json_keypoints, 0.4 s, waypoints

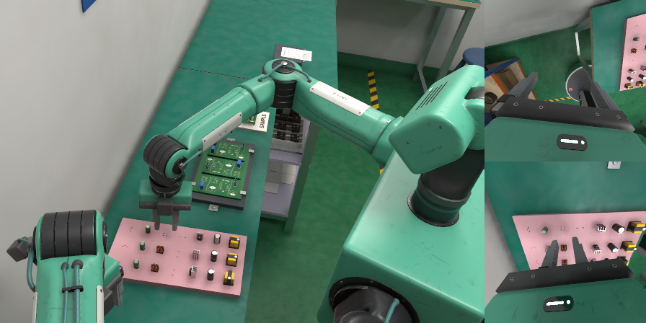R 547 34 70, 0 -1 -100, -85 -53 1, 29. L 439 377 223, 0 0 -100, 0 -100 0, 110. Camera 109 632 915, 31 -69 -65, -86 -49 11
{"right": {"points": [547.2, 35.0, 190.2, 567.7, 46.9, 70.1, 526.5, 20.9, 70.4]}, "left": {"points": [439.7, 376.9, 343.0, 439.5, 311.8, 223.1, 439.4, 441.8, 223.0]}}

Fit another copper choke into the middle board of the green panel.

{"right": {"points": [537.3, 69.1, 180.6, 559.6, 78.9, 60.6, 515.2, 58.8, 60.6]}, "left": {"points": [439.7, 376.1, 343.2, 439.6, 311.1, 223.2, 439.5, 441.1, 223.2]}}
